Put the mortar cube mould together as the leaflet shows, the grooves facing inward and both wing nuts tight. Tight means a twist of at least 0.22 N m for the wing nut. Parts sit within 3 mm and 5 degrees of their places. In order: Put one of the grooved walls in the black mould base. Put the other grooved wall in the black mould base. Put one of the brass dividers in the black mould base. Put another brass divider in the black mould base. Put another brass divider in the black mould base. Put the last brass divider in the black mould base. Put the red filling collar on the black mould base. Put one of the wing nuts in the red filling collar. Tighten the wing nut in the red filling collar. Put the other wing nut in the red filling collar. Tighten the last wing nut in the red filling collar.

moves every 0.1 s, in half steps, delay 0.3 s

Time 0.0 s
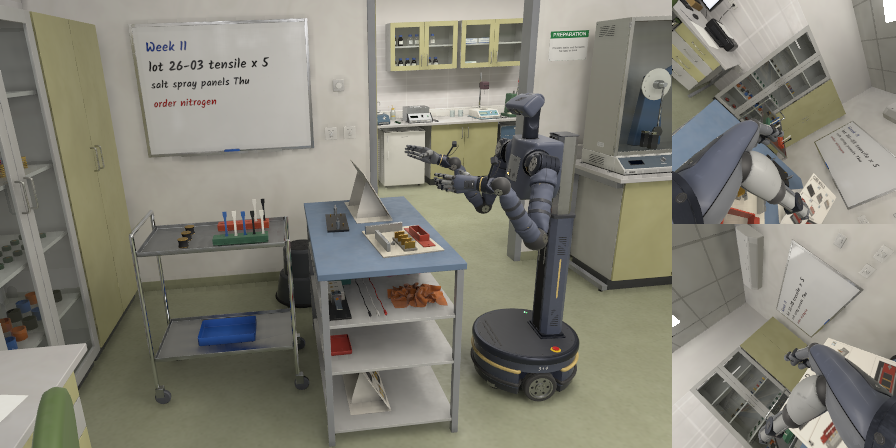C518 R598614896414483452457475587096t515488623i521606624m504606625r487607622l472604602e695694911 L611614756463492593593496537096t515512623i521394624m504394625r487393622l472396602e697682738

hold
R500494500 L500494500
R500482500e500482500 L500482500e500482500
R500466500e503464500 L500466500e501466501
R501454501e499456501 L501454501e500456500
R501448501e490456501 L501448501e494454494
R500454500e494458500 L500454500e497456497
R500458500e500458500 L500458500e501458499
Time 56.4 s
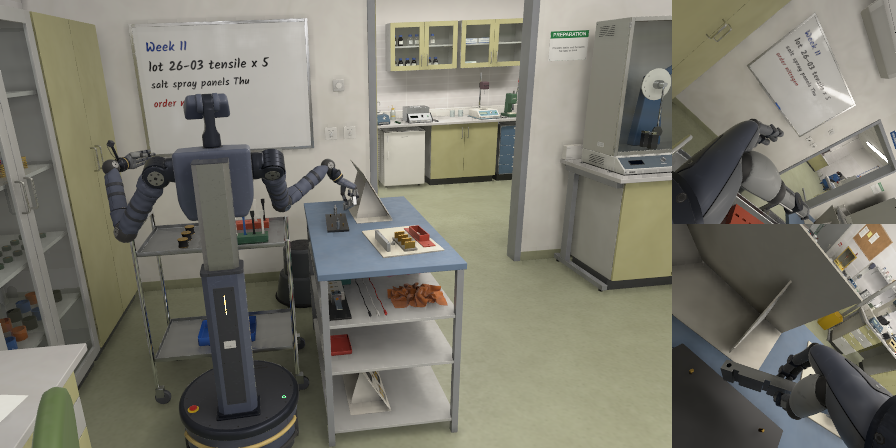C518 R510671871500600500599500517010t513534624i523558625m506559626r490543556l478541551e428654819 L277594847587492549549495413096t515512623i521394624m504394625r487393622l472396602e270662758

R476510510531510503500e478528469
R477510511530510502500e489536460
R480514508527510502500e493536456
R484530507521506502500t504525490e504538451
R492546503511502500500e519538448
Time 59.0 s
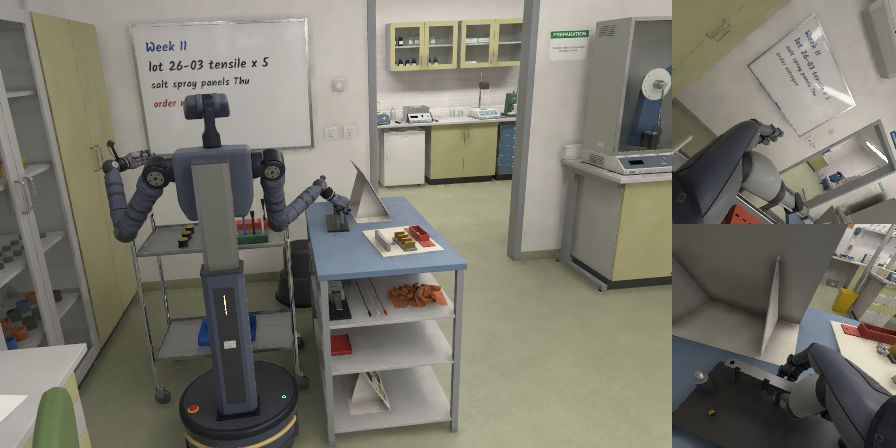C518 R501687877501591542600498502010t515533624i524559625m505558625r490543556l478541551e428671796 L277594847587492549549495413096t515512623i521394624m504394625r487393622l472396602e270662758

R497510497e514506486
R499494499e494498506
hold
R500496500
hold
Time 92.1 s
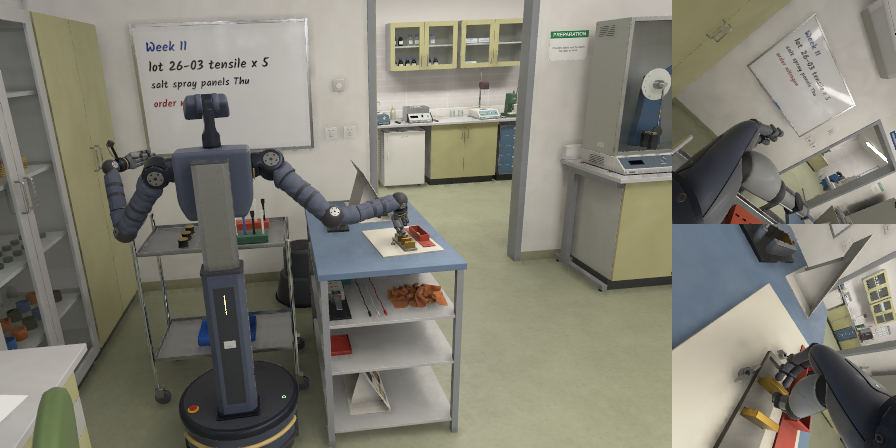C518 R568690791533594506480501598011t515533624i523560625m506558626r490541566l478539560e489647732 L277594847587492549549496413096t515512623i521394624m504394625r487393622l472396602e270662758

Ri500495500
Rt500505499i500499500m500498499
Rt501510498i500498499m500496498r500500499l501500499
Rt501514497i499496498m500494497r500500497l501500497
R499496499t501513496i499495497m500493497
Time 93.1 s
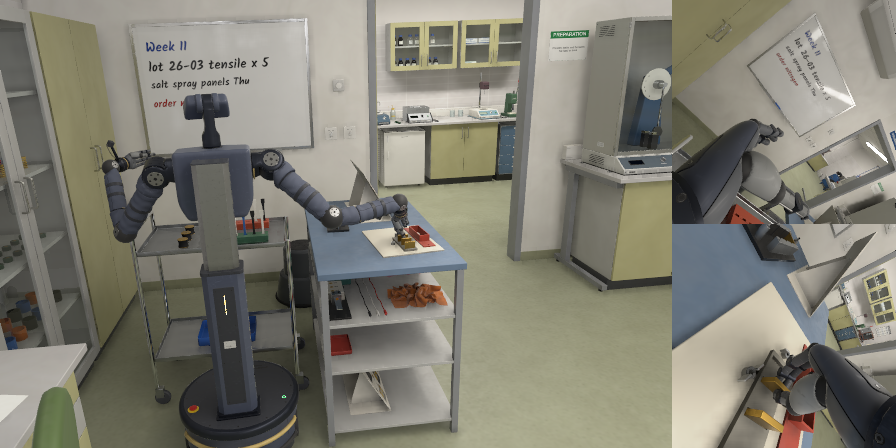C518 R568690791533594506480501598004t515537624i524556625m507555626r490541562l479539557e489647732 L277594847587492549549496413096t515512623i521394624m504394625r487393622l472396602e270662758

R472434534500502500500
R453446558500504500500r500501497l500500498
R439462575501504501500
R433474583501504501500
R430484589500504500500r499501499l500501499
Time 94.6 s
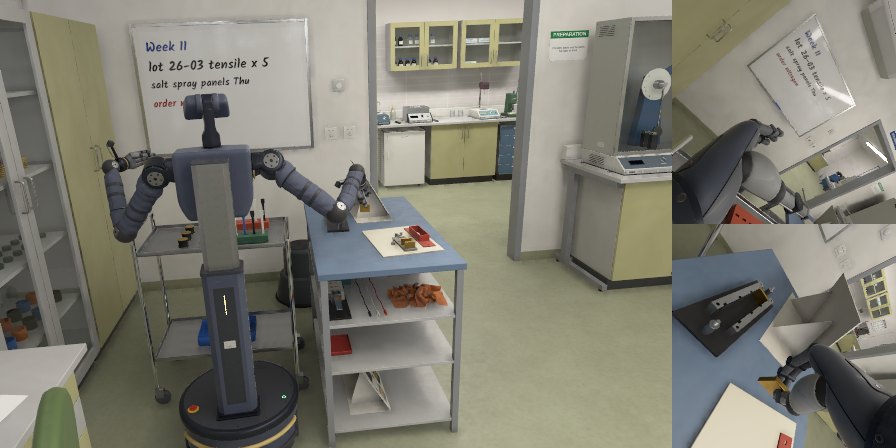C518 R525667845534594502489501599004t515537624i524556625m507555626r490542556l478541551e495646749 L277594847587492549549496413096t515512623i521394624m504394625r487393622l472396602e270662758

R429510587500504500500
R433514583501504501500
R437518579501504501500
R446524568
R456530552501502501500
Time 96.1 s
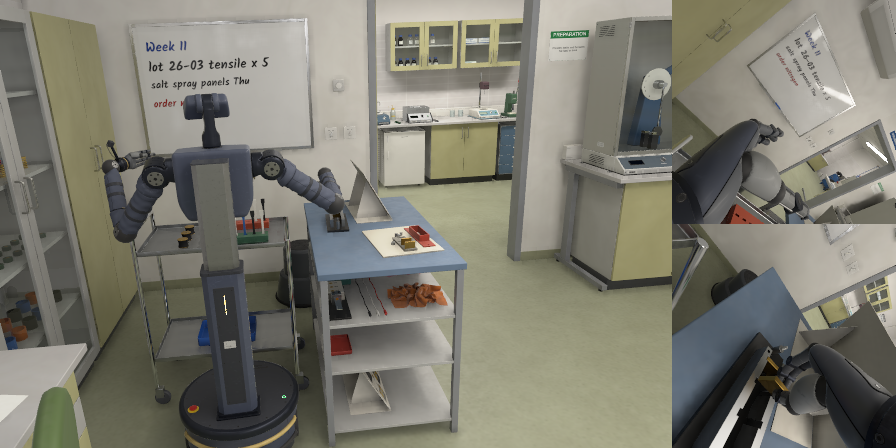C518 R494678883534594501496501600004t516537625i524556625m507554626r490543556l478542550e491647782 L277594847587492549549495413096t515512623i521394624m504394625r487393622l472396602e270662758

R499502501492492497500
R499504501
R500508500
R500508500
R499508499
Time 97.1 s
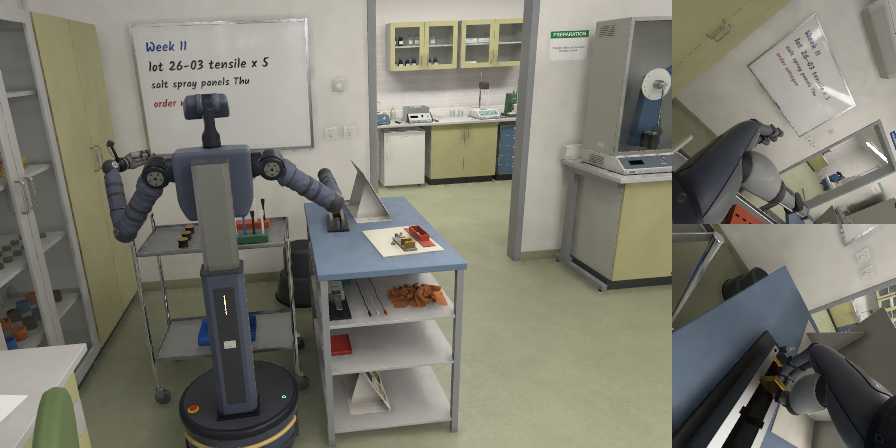C518 R493681884536593497490507599004t516537625i524556625m507554626r490543556l478542550e491646784 L277594847587492549549496413096t515512623i521394624m504394625r487393622l472396602e270662758

R503506500
R500508500
R499510499
R500510500
R500510500
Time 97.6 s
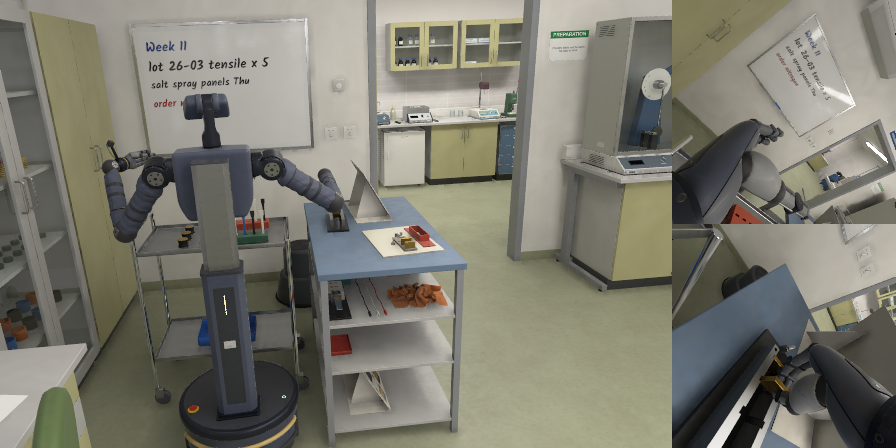C518 R494682884537593496491508599004t516536625i524556625m507554626r490543556l478542550e491647784 L277594847587492549549496413096t515512623i521394624m504394625r487393622l472396602e270662758

R500510500
R500510500
R500510500
R499508499
R499508499
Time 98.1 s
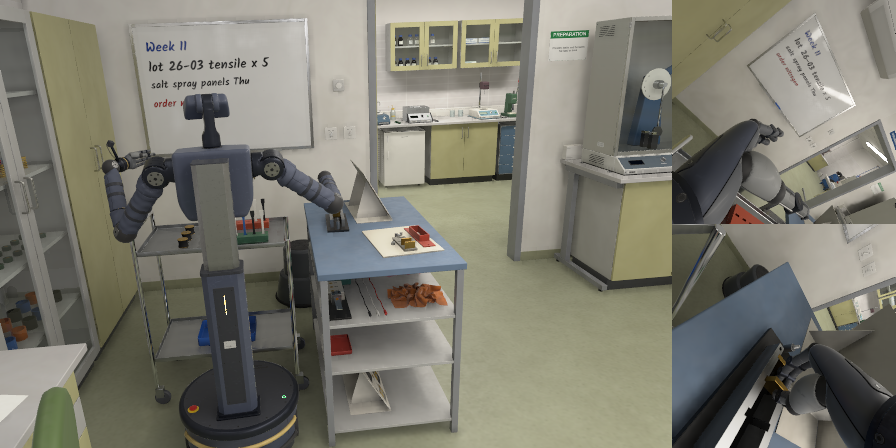C518 R494685884537593496491508599004t516536625i524556625m507554626r490543556l478542550e490647784 L277594847587492549549496413096t515512623i521394624m504394625r487393622l472396602e270662758

R500510500
R500510500
R500510500
R500510500
R499508499
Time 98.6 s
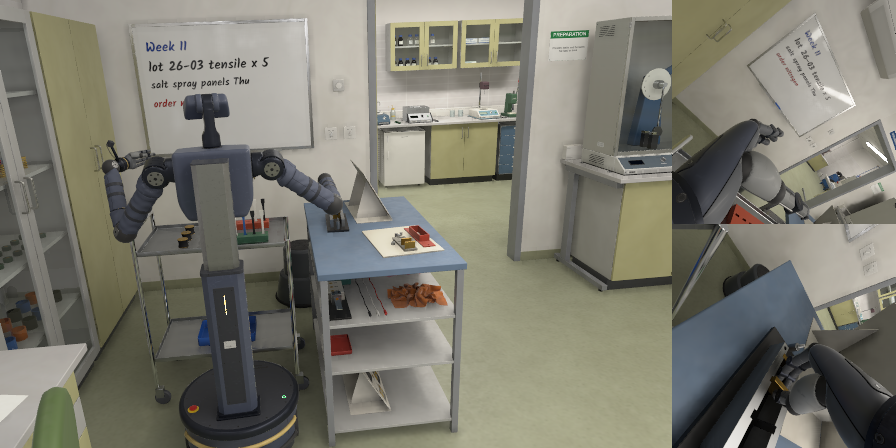C518 R494688884537593496491508599004t516536625i524556625m507554626r490543556l478542550e490648783 L277594847587492549549496413096t515512623i521394624m504394625r487393622l472396602e270662758

hold
Rt499511496i499496499
hold
R500500500500500500500
hold
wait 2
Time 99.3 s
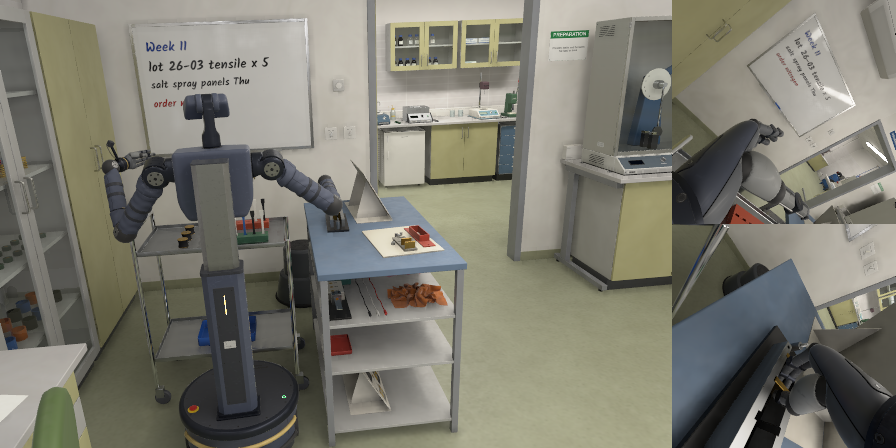C518 R494689884536593497491507599004t515536624i523556625m507554626r490543556l478542550e489649783 L277594847587492549549496413096t515512623i521394624m504394625r487393622l472396602e270662758

hold
R500500500500500500500
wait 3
Rt500508498i500497499m499495497
Rt500502500i500499500m500499500
R497502500497498500500t500499500i500501500m500501500
Rt500498500i500503500m500503500
Rt500497500i500504500m500504500
Rt500495500i500507500m500507500r500499501l500500501
Rt500491500i500513500m500511500r500498504l500498504
Rt500493499i501514500r500499504l501497504
Ri501513500r500499507l501499503
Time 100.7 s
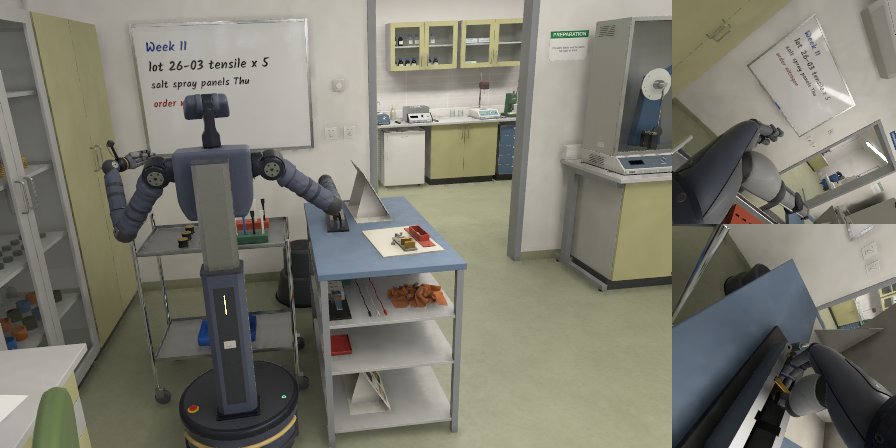C518 R494689884536593496491508599010t515533625i523557625m507558626r490543556l478542550e489649783 L277594847587492549549496413096t515512623i521394624m504394625r487393622l472396602e270662758

Ri501509500r500499505l501500502
R499494501m499502500r500500504l500500502
R499478501r500500502
R500458497i501501501r500500502l500500502
R510440484i501497501
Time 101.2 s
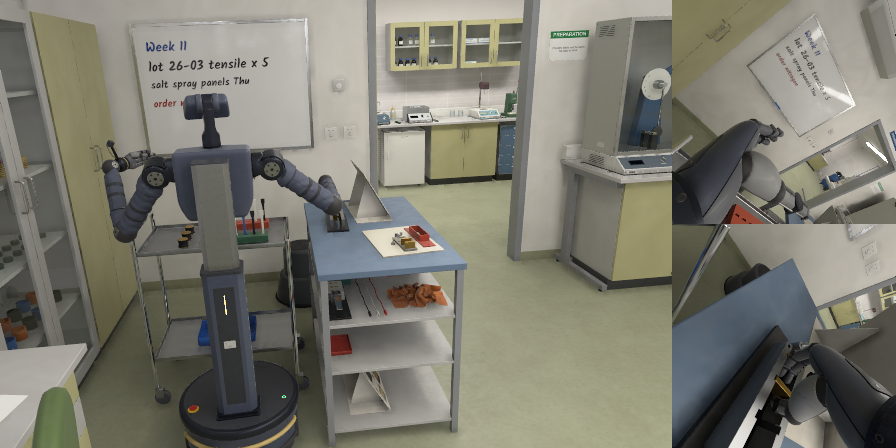C518 R494689883536593496491508599029t515526624i523572625m507567625r490541563l478540555e489649783 L277594847587492549549496413096t515512623i521394624m504394625r487393622l472396602e270662758

R526434466i500494501l501500502
R546446441501498501500i500494500r500500501
R558464420
R567476408501498501500l500500501e523488404
R568484404503496500500e503508401
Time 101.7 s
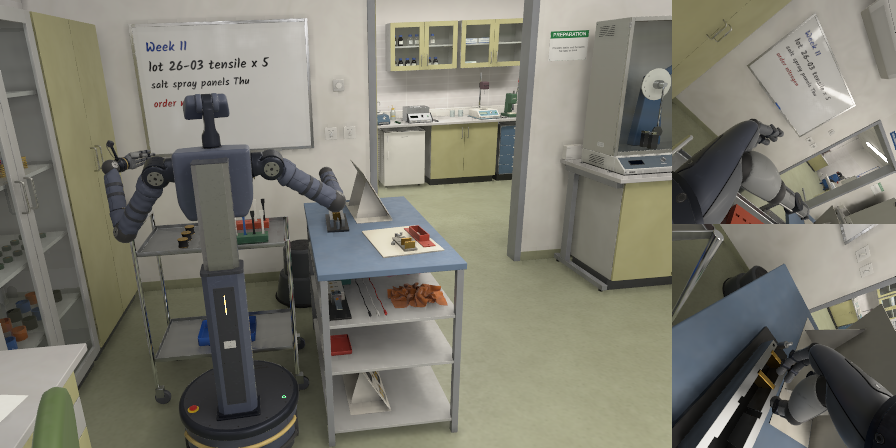C518 R497676878536593496490508599029t515525624i524571626m506568625r490541565l478540558e497642777 L277594847587492549549495413096t515512623i521394624m504394625r487393622l472396602e270662758

R571492401
R574494401500498500500
R574496401
R574500399500498500500
R574502399501498501500
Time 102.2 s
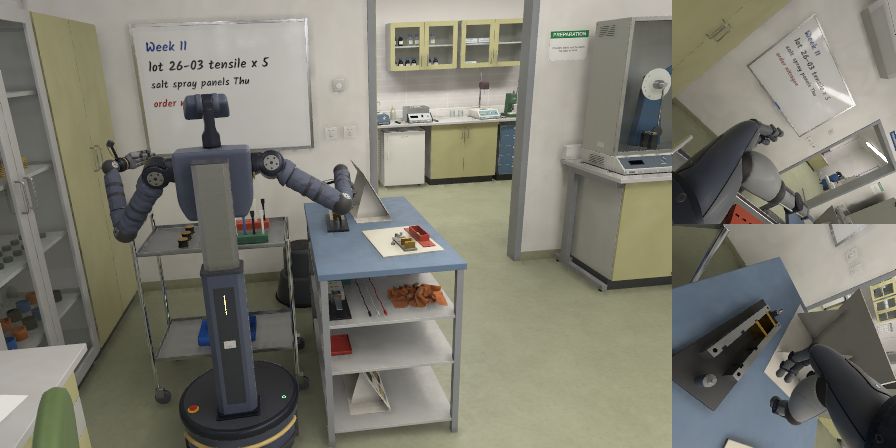C518 R516671853536593500487505599028t515525624i524568626m506568625r490541566l478539559e498642751 L277594847587492549549496413096t515512623i521394624m504394625r487393622l472396602e270662758

R574504399501498501500
R573504400500496500500
R571506401
R573510403500498500500
R573512403501498501500
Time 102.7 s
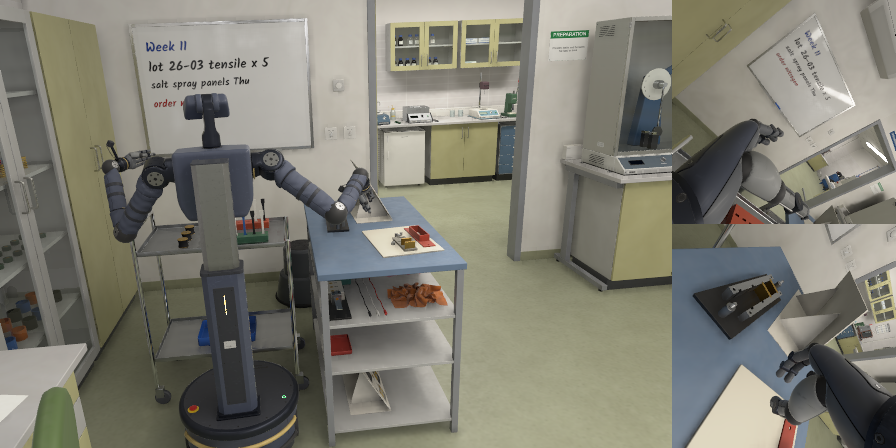C518 R536670825535594503484503599028t515525624i524568626m506568625r490541566l478539559e491645732 L277594847587492549549496413096t515512623i521394624m504394625r487393622l472396602e270662758

R570514403501498501500
R568516404500498500500
R565520410500498500500
R560526418500498500500
R553534431500498500500
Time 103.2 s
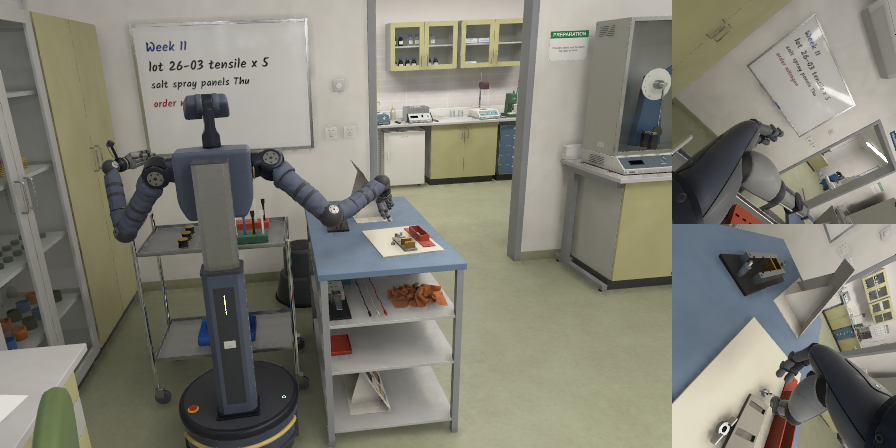C518 R556673798534594505482501598028t515525624i524568626m506568625r490541566l478539559e488643724 L277594847587492549549496413096t515512623i521394624m504394625r487393622l472396602e270662758

R540538446500498500500
R521538470
R507530490
R500516497
R499504499
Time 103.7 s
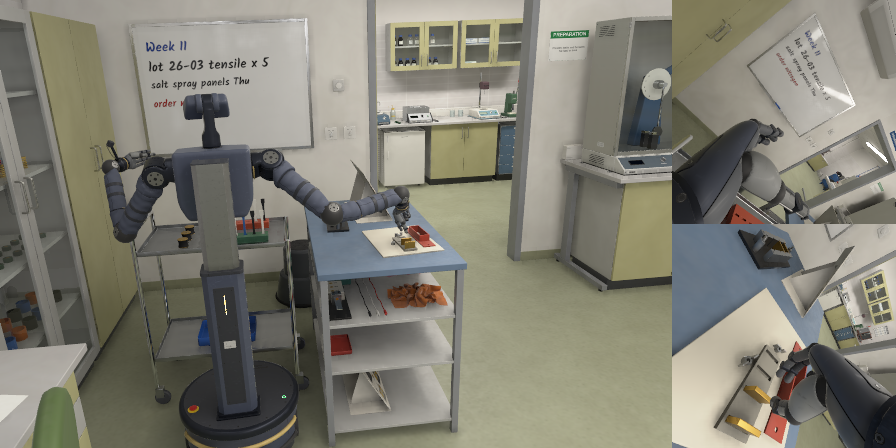C518 R570682780533594507480500598028t515525624i524568626m506568625r490541566l478539559e490642725 L277594847587492549549496413096t515512623i521394624m504394625r487393622l472396602e270662758

hold
hold
R501506501t500503501i500494500m500495500
R501514501
R501520501t500504500i499494500m500495500
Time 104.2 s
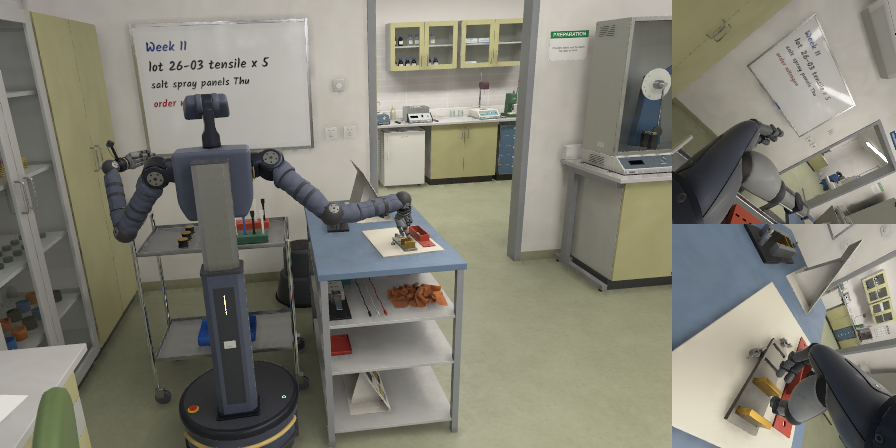C518 R570685779534594506480501598028t515525624i524568626m506568625r490541566l478539559e490642725 L277594847587492549549496413096t515512623i521394624m504394625r487393622l472396602e270662758

R500522500503500500500t500506500i499494500m500495500
R500520500t500506500i500494500m500495500
R500514500500500500500i500494500m500495500
R500506500t500505500i500494500m500495500
R500502500t499506500i500494500m500495500
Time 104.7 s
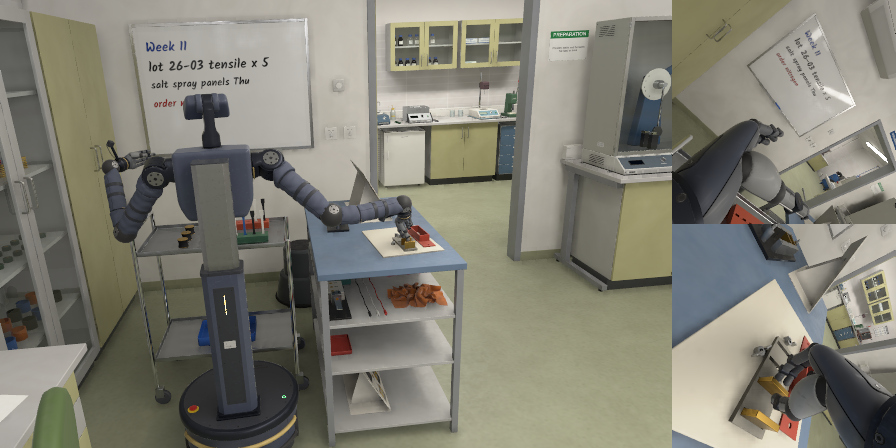C518 R571690779533594507480500598013t515532625i524559626m506560626r490541566l478539559e489644727 L277594847587492549549496413096t515512623i521394624m504394625r487393622l472396602e270662758

Rt499506500i500497500m500495500
Rt500501499i500499499m500494500
Rt500506498i499494498m500498499
Rt501511496i498492497m500497497r500500497l501500498
R500498500t501515495i498492497m500497496
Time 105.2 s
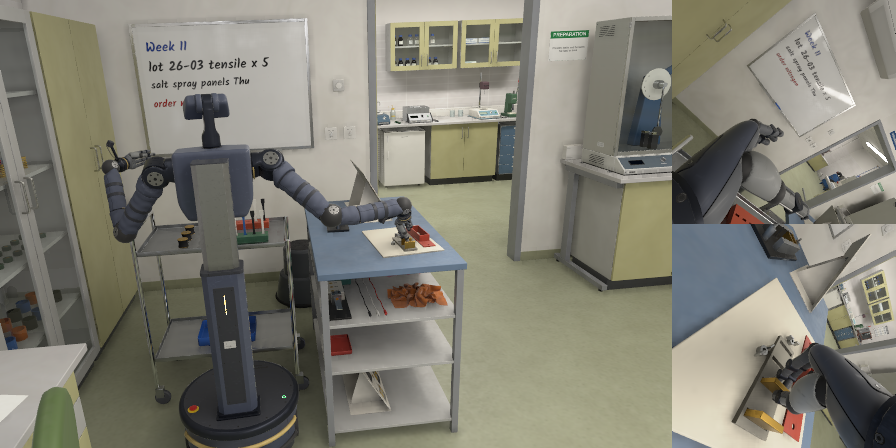C518 R570691779534594507480500598005t515535626i524555627m506555626r490541566l478539559e489644727 L277594847587492549549496413096t515512623i521394624m504394625r487393622l472396602e270662758

R500492500m500496497r500500497l501501497
R500476500t501513496r500500497
R500458500i498491497r500500497l500500498
R499440501r500500497l500500498
R491426508
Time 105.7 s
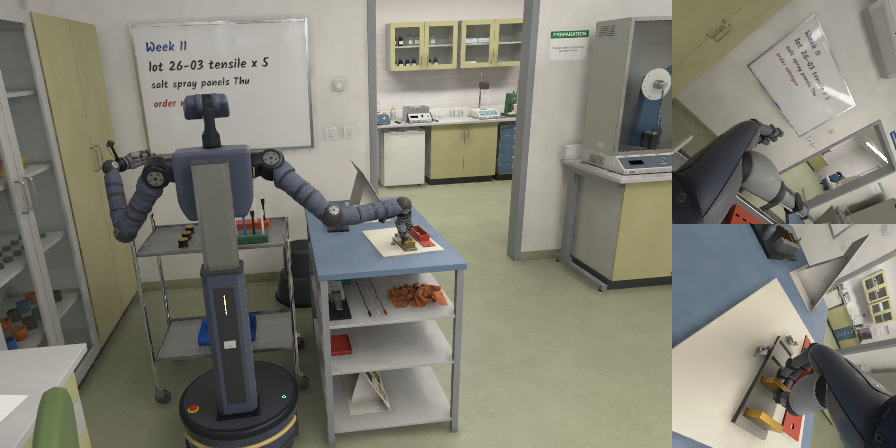C518 R571689779534594507480500598004t515536625i524554626m506555625r490541563l479540556e489644726 L277594847587492549549496413096t515512623i521394624m504394625r487393622l472396602e270662758

R473432532500502500500i498492497r500501497l500501498
R453444558
R439462572500504500500
R432474582500504500500t502513496r500501498l500501498
R429482587500504500500
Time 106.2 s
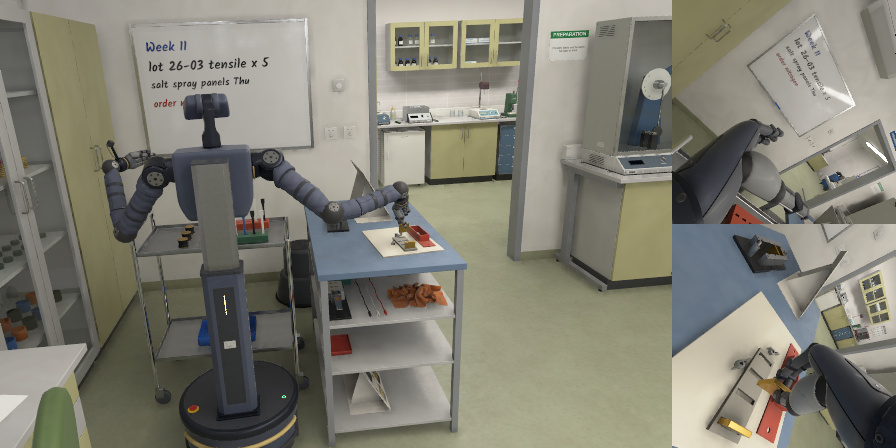C518 R565672786534594507481500598003t515536625i525553626m506555625r490541559l478541553e489641723 L277594847587492549549496413096t515512623i521394624m504394625r487393622l472396602e270662758

R426486590501504501500
R426490590501504501500t503513496r500501499
R426492590500504500500
R426494590501504501500
R426498590501504501500
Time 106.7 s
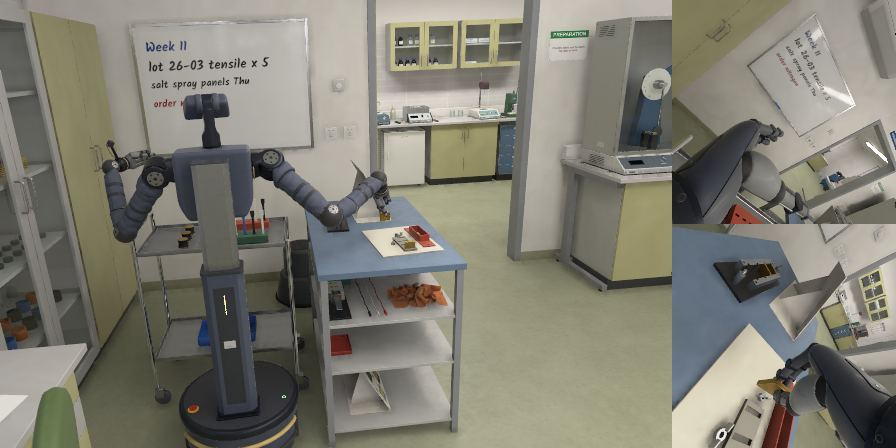C518 R545667810534594505485500599003t515536625i525553626m506555625r490542557l478542551e488644725 L277594847587492549549496413096t515512623i521394624m504394625r487393622l472396602e270662758

R426500590500504500500
R425500589500504500500
R425502589501504501500
R425506589501504501500
R426508590500504500500
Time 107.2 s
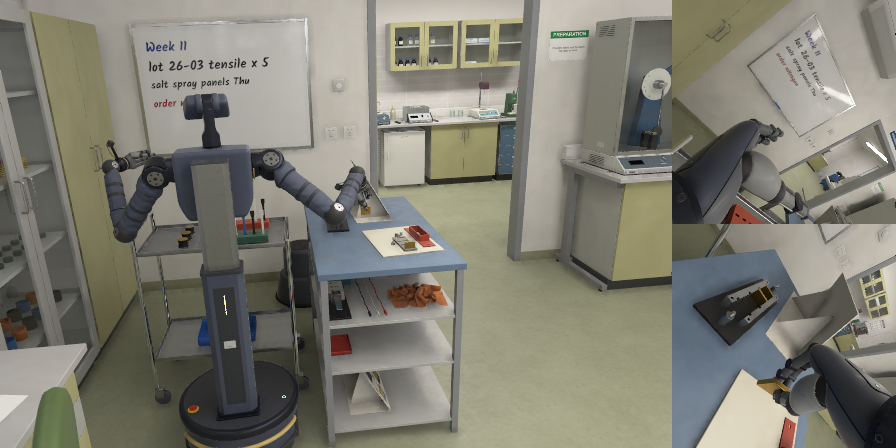C518 R525667835534594503489501599004t515536625i525553626m506555625r490543556l478542551e493645737 L277594847587492549549496413096t515512623i521394624m504394625r487393622l472396602e270662758

R429508587501504499500
R432512582503504500500
R435518576501504501500
R443524568
R454528556501502501500
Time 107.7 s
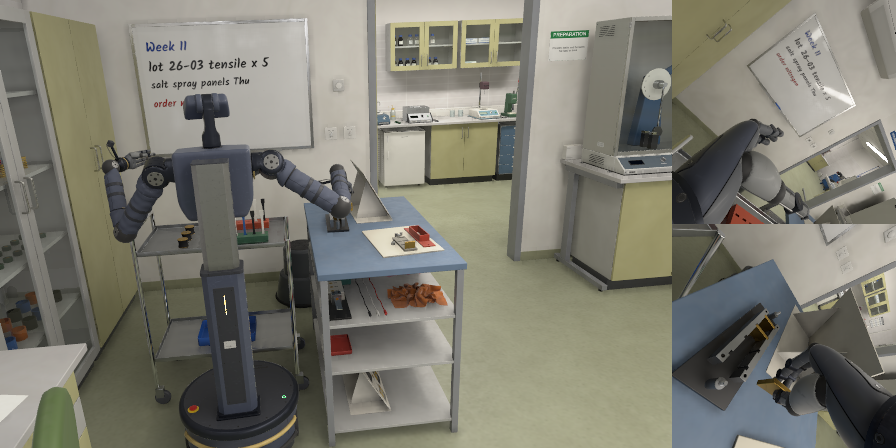C518 R504670859535594502493501600004t515536625i525553626m506555625r490543556l478542551e498643757 L277594847587492549549495413096t515512623i521394624m504394625r487393622l472396602e270662758

R472530534
R487530513
R497518500
Rt504513496
hold
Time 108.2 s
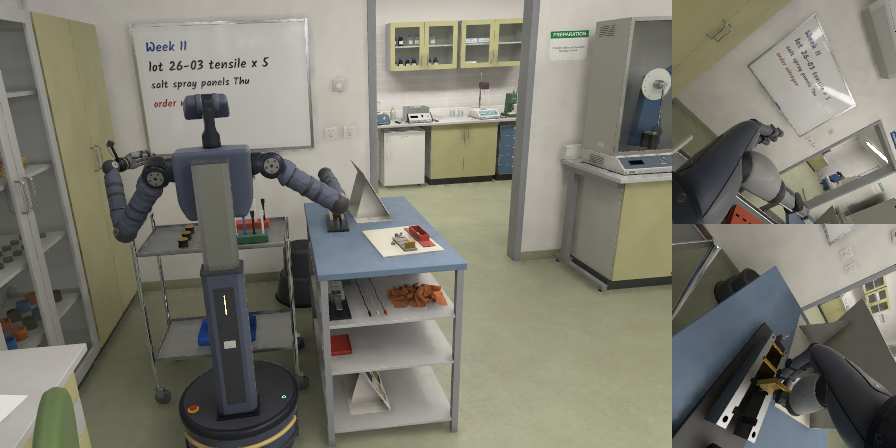C518 R494677871534594501495500600004t515536625i525553626m506555625r490543556l478542551e496645770 L277594847587492549549495413096t515512623i521394624m504394625r487393622l472396602e270662758

hold
hold
R499500501501504501500
R500502503503510503500
R500502503503512503500
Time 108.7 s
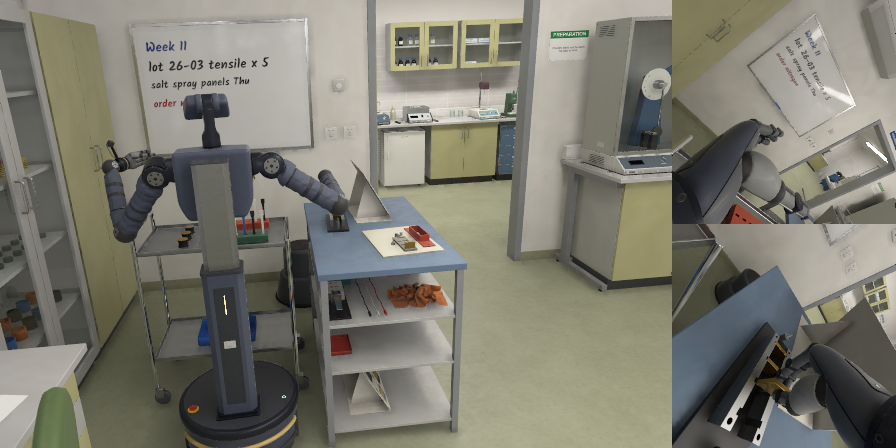C518 R494678871534594501495500600004t516536625i525553626m506555625r490543556l478542551e496645769 L277594847587492549549495413096t515512623i521394624m504394625r487393622l472396602e270662758

R499502501501510501500
R499504501501506501500
R500508500
R501510499
R501510499
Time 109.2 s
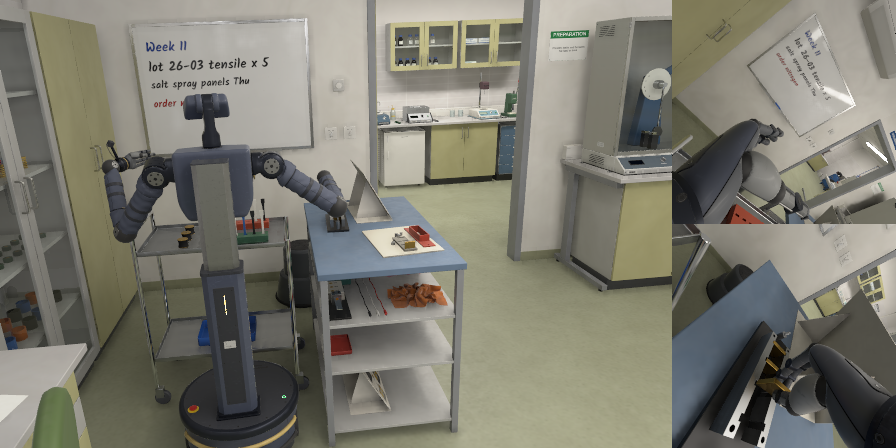C518 R494679872532595501504498600004t516536625i525553626m506555625r490543556l478542551e494648770 L277594847587492549549495413096t515512623i521394624m504394625r487393622l472396602e270662758

hold
hold
hold
hold
R497490500
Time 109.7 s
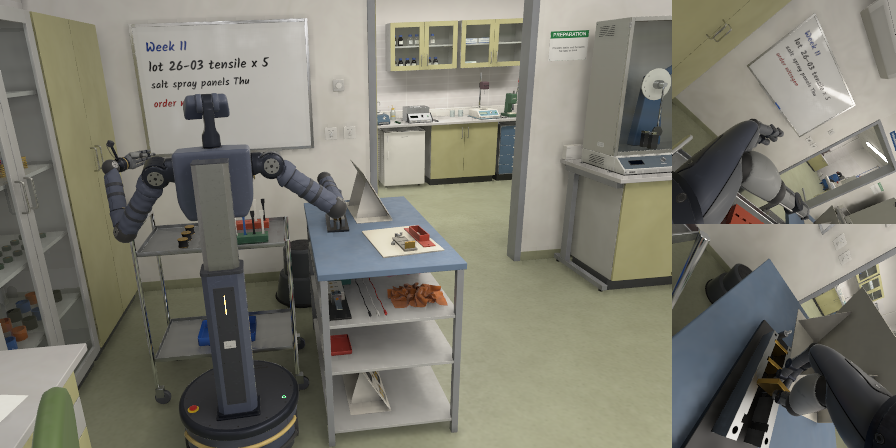C518 R494681872532595501504498600004t515536625i525553626m506555625r490543556l478542551e493648770 L277594847587492549549496413096t515512623i521394624m504394625r487393622l472396602e270662758

R497480500
R500482500
hold
hold
hold
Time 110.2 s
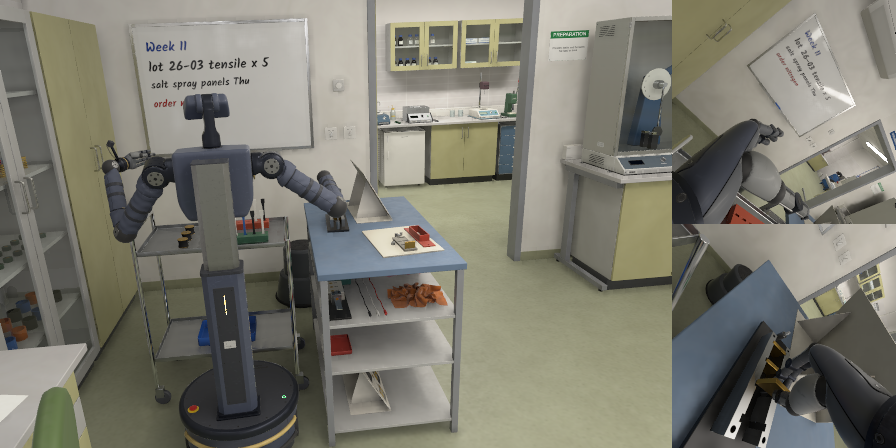C518 R494678872532595501504498600004t516536625i525553626m506555625r490543556l478542551e494647770 L277594847587492549549495413096t515512623i521394624m504394625r487393622l472396602e270662758

hold
R500500500500500497500
R500500500500500492500
R499502501501498490500
R497502500500498492500
R499502499500498492500
R500502500503498492500
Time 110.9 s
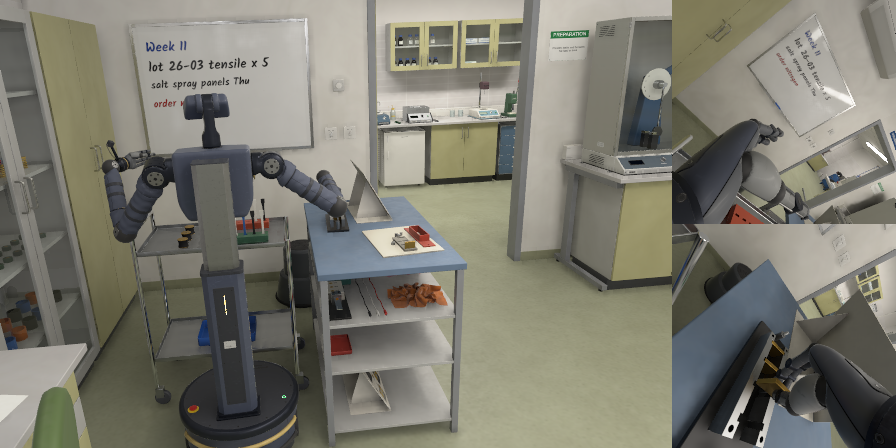C518 R494678872536593501503498600004t516536625i525553626m506555625r490543556l478542551e494647770 L277594847587492549549496413096t515512623i521394624m504394625r487393622l472396602e270662758

R500506500
R500508497
R500508497
R500508500
R500506500
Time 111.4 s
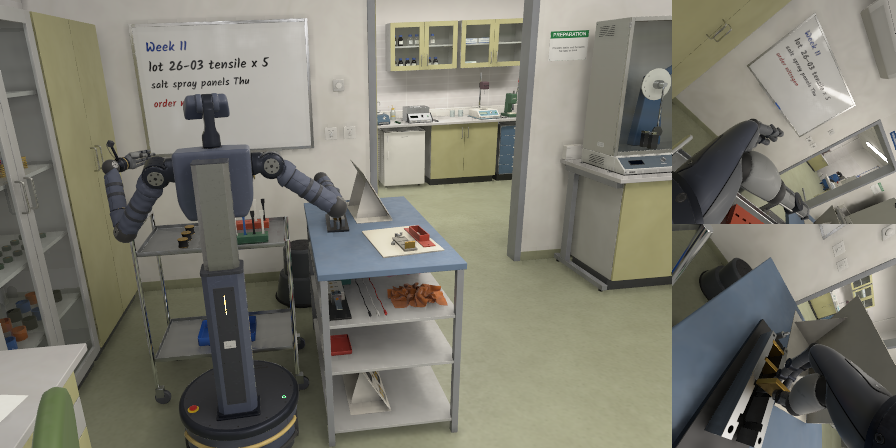C518 R494679872541591503502496600004t516536625i525553626m506555625r490543556l478542551e494648770 L277594847587492549549496413096t515512623i521394624m504394625r487393622l472396602e270662758

hold
hold
hold
hold
R500500500499500499500
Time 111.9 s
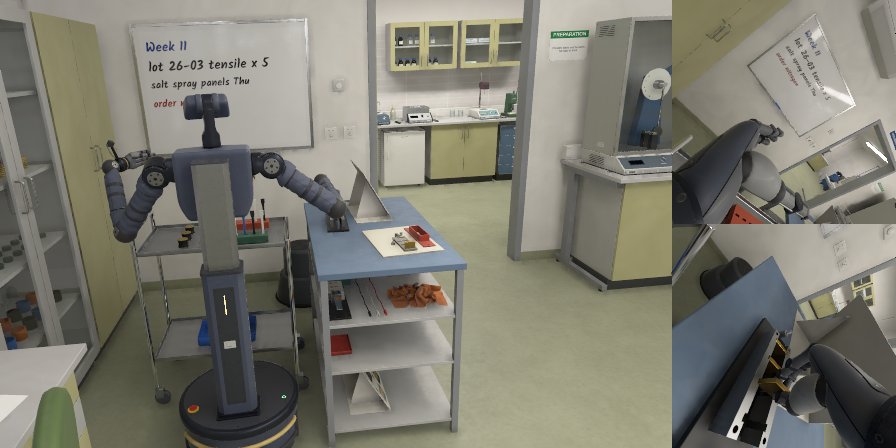C518 R494681872541591503502496600004t516536625i525553626m506555625r490543556l478542551e493649769 L277594847587492549549496413096t515512623i521394624m504394625r487393622l472396602e270662758

R499504499
R499506499
R500510500
R500510500
R500510500
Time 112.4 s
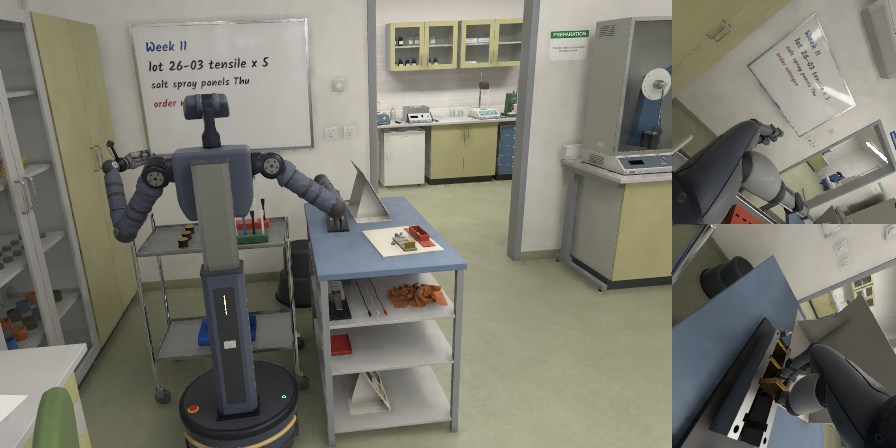C518 R494682872542591502502497600004t516536625i525553626m506555625r490543556l478542551e493649769 L277594847587492549549496413096t515512623i521394624m504394625r487393622l472396602e270662758

R499510499
R499510499
R500510500
R500510500
R500508500
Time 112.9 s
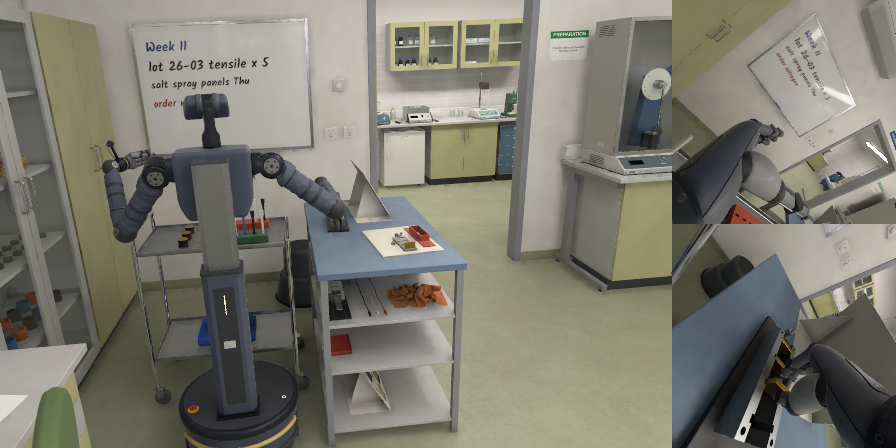C518 R494685872542591502502497600004t516536625i525553626m506555625r490543556l478542551e492650769 L277594847587492549549496413096t515512623i521394624m504394625r487393622l472396602e270662758

R500508500
R500510500
R499510499
R499510499
R500508500
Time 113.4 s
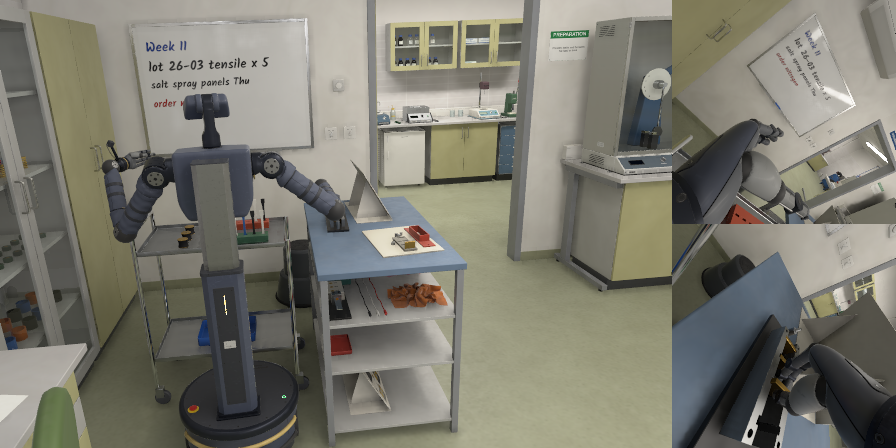C518 R494688872542591502502497600004t516536625i525553626m506555625r490543556l478542551e491651769 L277594847587492549549496413096t515512623i521394624m504394625r487393622l472396602e270662758

hold
hold
hold
Rt503510497i498494498m500497499
Rt501504499i499498499m500499499
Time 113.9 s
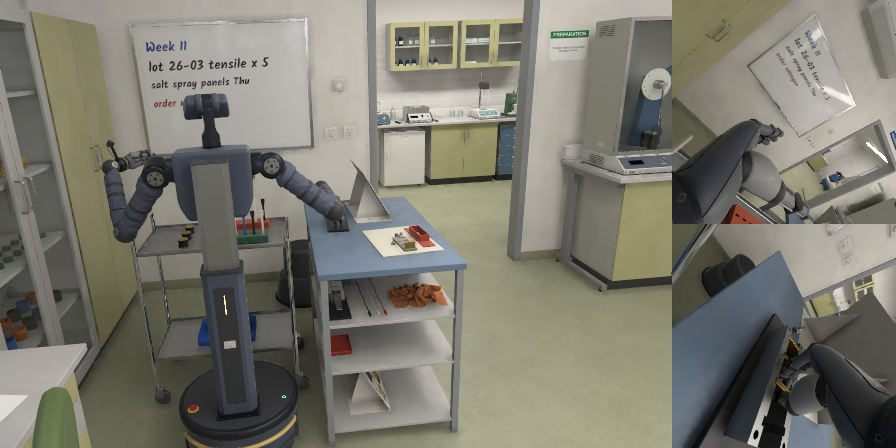C518 R494689872542591502502497600004t516536625i525553626m506555625r490543556l478542551e491651768 L277594847587492549549496413096t515512623i521394624m504394625r487393622l472396602e270662758

Rt500499500i500501500m500501500
Rt500498500i500502500m500502500
Rt500497500i500503500m500503500
Rt500496500i500504500m500504500
Rt500490500i501515500m500511500r500499502l501498502
Rt500493499i501517499m500509500r500498506l500499502
R499498501500498500500i500515498r500499504l500498505
Ri498509498r500499503l500499503
R500496500i497504499r500500502
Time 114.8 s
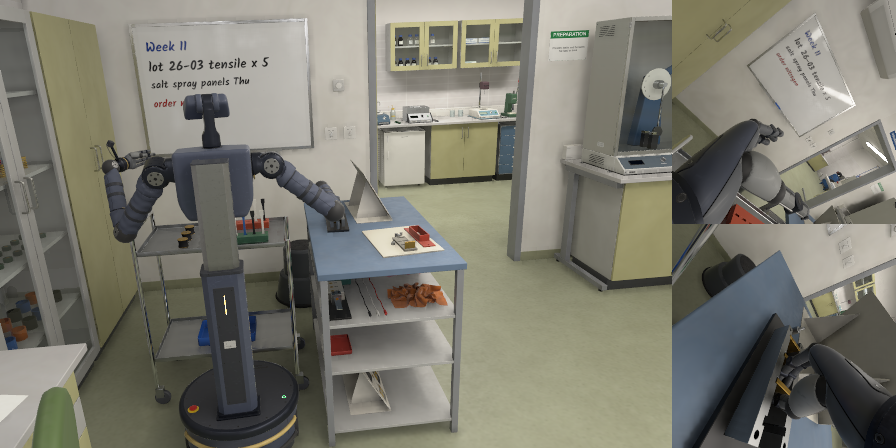C518 R494690872542591502502497600021t516528625i525563626m507564625r490542557l478541552e491651768 L277594847587492549549496413096t515512623i521394624m504394625r487393622l472396602e270662758

R500480500i498503500l501499503
R501460499i499501501r500500502e517480503
R510442487i501496501r500500502
R523434472i501494501r500500502l500500502
R541444445499498501500i501495501r500500502
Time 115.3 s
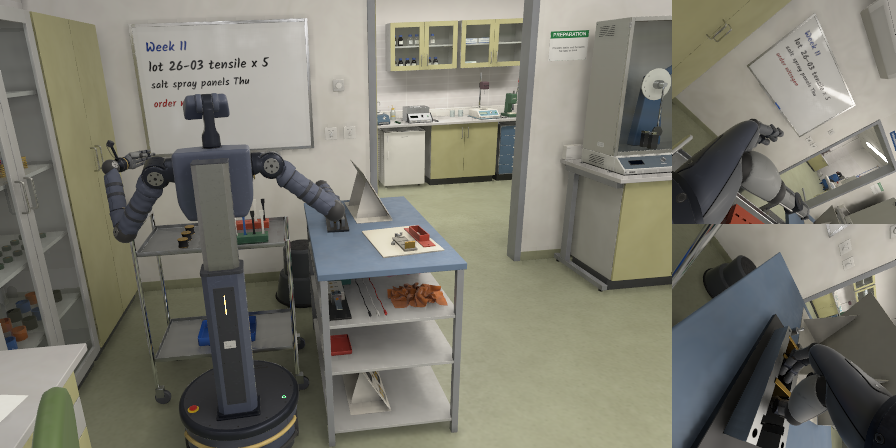C518 R494687872541591503501497600031t516525624i522574624m507567625r490541563l479539557e493649769 L277594847587492549549496413096t515512623i521394624m504394625r487393622l472396602e270662758

R558460422499494501500
R567474411500494503500r500499501
R573484406499496501500
R574490401497496503500
R573492403497494503500
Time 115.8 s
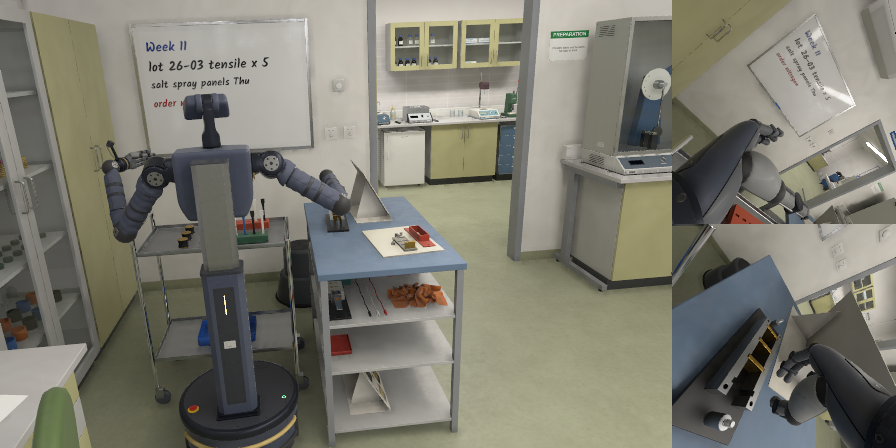C518 R504672858541591504498497600028t516525624i524568625m507567625r490541565l479539560e499642752 L277594847587492549549496413096t515512623i521394624m504394625r487393622l472396602e270662758

R575494403499494501500
R575498403499496501500
R574500401499496501500
R574502401497494500500e465512456
R575504403497494500500e466518469
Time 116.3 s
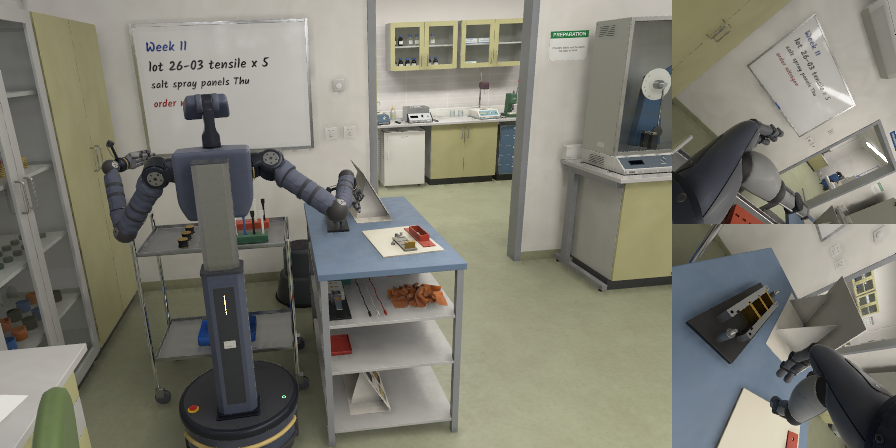C518 R525670831538592505493497600028t516525624i524568625m507567625r490540566l479539560e492640727 L277594847587492549549496413096t515512623i521394624m504394625r487393622l472396602e270662758

R574506404497494503500e477506474
R573508403497494503500e482512487
R573512403499494501500e487508493
R573514403499494501500e500492492
R571516404
